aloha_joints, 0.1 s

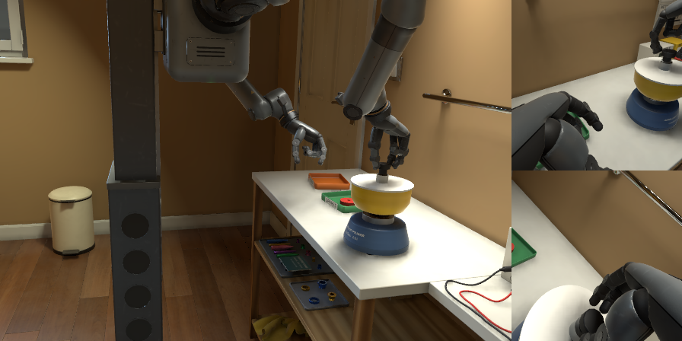R joints 93 54 -128 121 15 -43 116, 498 -63 982, 0 1 -100, 96 28 0, 37, tips 16 19 124, 26 73 125, 6 73 125, -13 40 66. L joints 4 84 -59 124 16 -9 85, 390 195 927, -15 -52 -84, -98 17 7, 33, tips 17 -12 124, 27 -81 125, 6 -44 75, -13 -40 67. Torso joints 801. Base. Camera -82 -1092 1248, 23 94 -25, 97 -22 3
[0.071, 1.464, -1.023, 2.163, 0.278, -0.159, 1.491, 0.35, 0.017, -0.012, 0.124, 0.027, -0.081, 0.125, 0.006, -0.044, 0.075, -0.013, -0.040, 0.067, 1.621, 0.942, -2.233, 2.118, 0.269, -0.756, 2.024, 0.39, 0.016, 0.019, 0.124, 0.026, 0.073, 0.125, 0.006, 0.073, 0.125, -0.013, 0.040, 0.066, 0.801, 0.000, 0.000, 0.000]

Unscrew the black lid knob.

[0.071, 1.464, -1.024, 2.160, 0.279, -0.156, 1.490, 0.35, 0.017, -0.012, 0.124, 0.026, -0.080, 0.125, 0.006, -0.043, 0.075, -0.013, -0.040, 0.067, 1.563, 0.828, -2.102, 2.141, 0.531, -1.165, 2.271, 0.38, 0.017, 0.021, 0.124, 0.026, 0.072, 0.125, 0.006, 0.072, 0.125, -0.013, 0.040, 0.066, 0.801, 0.000, 0.000, 0.000]
